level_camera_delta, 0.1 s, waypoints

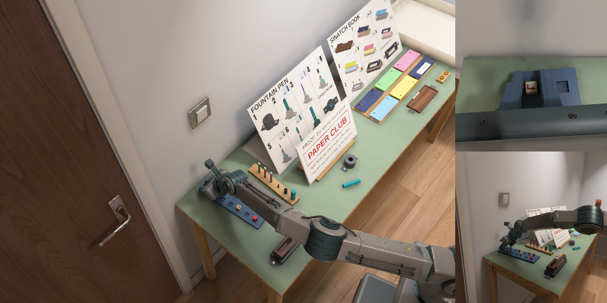R -177 1355 816, -54 74 41, 61 0 79, 22. Base. Camera 1389, -6 81 58, 100 7 0

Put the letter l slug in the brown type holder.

R500499500500499500478 B500500500
